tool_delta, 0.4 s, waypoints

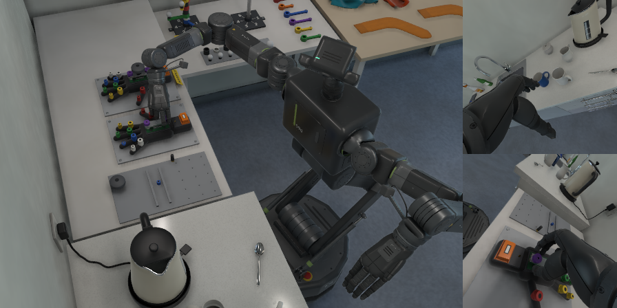R -198 1312 1205, 0 100 0, 18 0 -98, 29, tips 11 24 124, 24 68 125, 6 68 125, -10 40 66, -22 39 60. L 357 1051 481, 0 100 0, 83 0 55, 96, tips 15 12 123, 21 -106 124, 4 -106 125, -13 -107 122, -28 -104 102. Base. Camera 2250, 3 78 62, 100 -4 0

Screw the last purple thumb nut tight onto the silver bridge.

R500501500500500501490t504506500i499495500m500495500r500500499l500500500 L500500500500500500500 B500500501
